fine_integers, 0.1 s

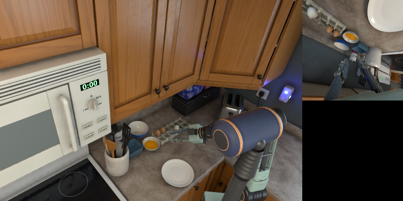R 390 334 217, 31 79 -53, -87 1 -49, 32. Camera -571 451 1171, 81 2 -59, 7 -100 6
39042,33352,21736,-16962,13225,3404,3243

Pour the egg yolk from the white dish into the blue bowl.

40142,35331,18636,-16699,14518,2695,3243
